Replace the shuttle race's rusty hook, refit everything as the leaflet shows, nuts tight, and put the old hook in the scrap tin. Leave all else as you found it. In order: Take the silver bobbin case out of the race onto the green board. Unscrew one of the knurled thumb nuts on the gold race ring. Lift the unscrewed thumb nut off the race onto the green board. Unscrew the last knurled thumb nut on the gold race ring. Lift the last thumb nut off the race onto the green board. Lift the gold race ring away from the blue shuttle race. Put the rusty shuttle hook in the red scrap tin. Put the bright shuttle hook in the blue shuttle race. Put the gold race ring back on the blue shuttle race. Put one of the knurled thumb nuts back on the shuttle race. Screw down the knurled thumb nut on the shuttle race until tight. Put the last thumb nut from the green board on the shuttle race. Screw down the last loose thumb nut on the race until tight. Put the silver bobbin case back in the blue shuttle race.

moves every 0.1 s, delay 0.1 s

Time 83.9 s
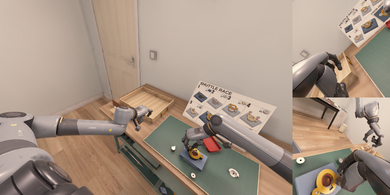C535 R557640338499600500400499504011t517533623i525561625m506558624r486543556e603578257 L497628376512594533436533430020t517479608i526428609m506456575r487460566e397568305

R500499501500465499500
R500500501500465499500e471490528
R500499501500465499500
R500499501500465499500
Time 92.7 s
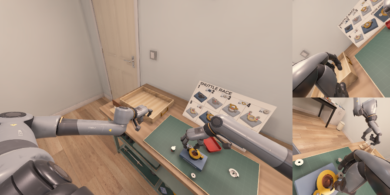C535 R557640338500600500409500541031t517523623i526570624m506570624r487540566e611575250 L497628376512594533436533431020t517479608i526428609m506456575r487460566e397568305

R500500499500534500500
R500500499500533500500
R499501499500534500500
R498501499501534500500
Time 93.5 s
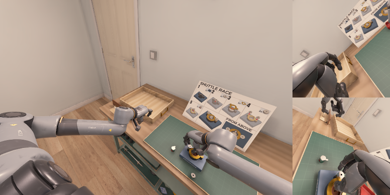C535 R557639338499600500481500598031t517523623i526570624m506570624r487540566e614583238 L497628376512594533436533431020t517479608i526428609m506456575r487460566e397568305

R500501501500534499500
R500500501500535499500
R500501501500535499500
R500501501500534499500e481515517
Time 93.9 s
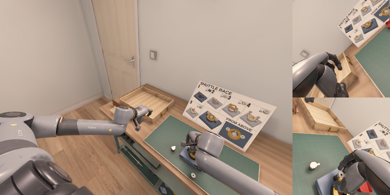C535 R557640338499600501538500593031t517523623i526570624m506570624r487540566e607591242 L497628376512594533436533431020t517479608i526428609m506456575r487460566e397568305

R500501501499535499500
R500500501499535499500
R501500501499532499500t500503500i500498500m500498500
R501500500499521499500t500508500i499493500m500492500
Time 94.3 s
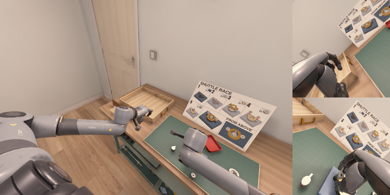C535 R558639338499600501573501568030t517523624i526570624m506570624r487540566e598597249 L497628376512594533436533430020t517479608i526428609m506456575r487460566e397568305

R500500499499509499500t500503500i500497500m500497500
R500500499500503499500t501511498i500495499m500495499r500500499
R500500500t500501500i500499500m500499500r500500501
Rt500503500i500497500m500496500
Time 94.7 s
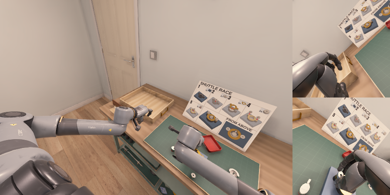C535 R557639338499600501579500561017t517531623i525564624m506564624r487540567e595598251 L497628376512594533436533431020t517479608i526428609m506456575r487460566e397568305

Rt500496501i500497501m500497501r500500501
R500500500499497500500i500496500m500496500
R500500499500485500500t501507498i500497499m500497499r500500499e513491493
R500500499500472500500t502525491i499490496m500490495r500500497
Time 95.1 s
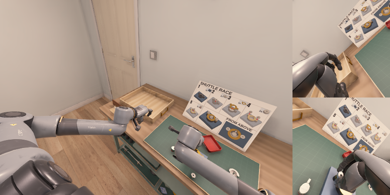C535 R558640338500600500569500572014t517532623i525562624m506561624r487540567e598597249 L497628376512594533436533431020t517479608i526428609m506456575r487460566e397568305

R500500498500466500500t505538482i499483493m500484491
R500500498500465501500t505537481i498481492m500482491r500500497
R500499499500465501500t505537481i498480492m500481491r500500497
R500499499500465501500t504535482m500482491r500500497e521481485
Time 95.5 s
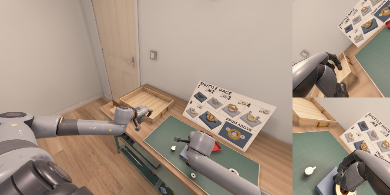C535 R557640338500600500524500597010t518535622i525561624m506560624r487540563e607591242 L497628376512594533436533431020t517479608i526428609m506456575r487460566e397568305

R500499499500465501500t504533484i498481493m500483492r500500497
R500499499500465501500t503529486i499484493m500486493r500500497
R500499499501465501500t503525489i499486495m500488494
R500499499501465501500t502522491i499488496m500489495r500501497
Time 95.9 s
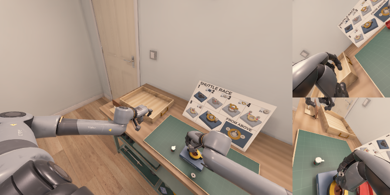C535 R557640338500600500479500598010t517535622i525561624m506561624r487540560e614582238 L497628376512594533436533430020t517479608i526428609m506456575r487460566e397568305

R500499499500465501500t502520492i499489496m500490495
R501499500500466500500t502518493
R501499500500466500500i499489496r500501499
R501499500500465500500t502519493
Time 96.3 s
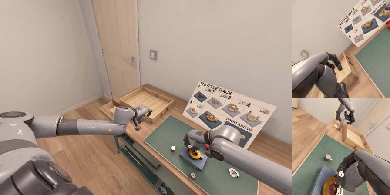C535 R558640338500600500428500569011t517534622i525562624m506561624r487542557e616571243 L497628376512594533436533431020t517479608i526428609m506456575r487460566e397568305

R501499500500465500500t502522492i499488496m500488495r500501499
R500499500500465499500t503523491i499487495r500501499
R500499500500465500500
R500499500499465500500
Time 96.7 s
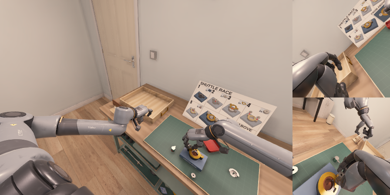C535 R558640338500600501405499531010t517534623i525561624m506561624r486543556e611572251 L497628376512594533436533431020t517479608i526428609m506456575r487460566e397568305

R500499500499465500500t502523491
R500499500500465499500i499488496
R500499500500464499500e473497529
R500499500500464499500
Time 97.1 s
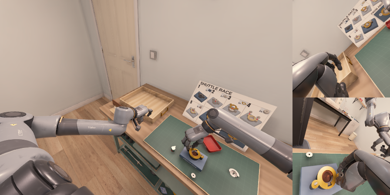C535 R558640338500600501402500479011t517534623i525561624m506561624r486543556e600573262 L497628376512594533436533430020t517479608i526428609m506456575r487460566e397568305

R499499500500465500500
R499499500500465500500t502522492
R499499500500465499500
R499499500500467498500t501517494i499492497m500492496
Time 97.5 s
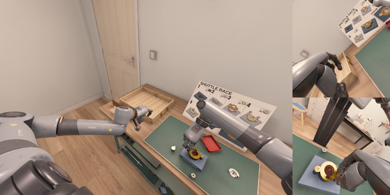C535 R557640338499600500426499433011t517534623i525561624m506561624r486543556e586573272 L497628376512594533436533430020t517479608i526428609m506456575r487460566e397568305

R500499500500478499500t500506498i500497499m500497499
R500499500500491499500t500500499i500501500m500501500
R500499499500501499500t500499500i500501500m500502500e502495499
R500499499500509499500t500499500i500502500m500502500
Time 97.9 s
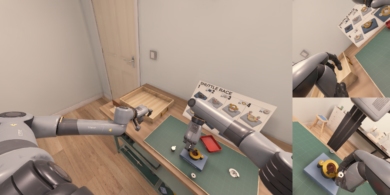C535 R557640338499600500439500420015t518531623i525562624m506562624r486543556e581571275 L497628376512594533436533431020t517479608i526428609m506456575r487460566e397568305

R500500500500520500500t500499500i500503500m500503500
R500501499500529500500t500495500i501506500m500505500r500499502
R501500499500534500500t500492500i501507500m500506500r500499505
R501500499500535500500t499493500i500504500r500498507
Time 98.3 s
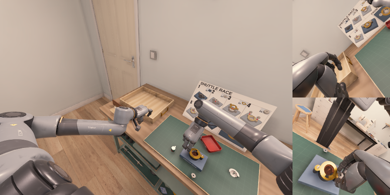C535 R557639338500600500411500454027t517525623i526569624m506568624r487542559e592573269 L497628376512594533436533431020t517479608i526428609m506456575r487460566e397568305

R501500499500534501500t499496500i500502500m500503500r500498506e531501475
R500500499500535501500t500499500r500499505
R500500499501535501500r500500504
R500500499501535501500
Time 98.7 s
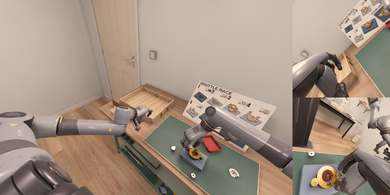C535 R557639338500600500400500504031t517523623i526570624m506570624r487540566e604573258 L497628376512594533436533431020t517479608i526428609m506456575r487460566e397568305

R501500499500534500500
R500500499500534500500e519491477
R500501499501535500500
R500500500501534500500
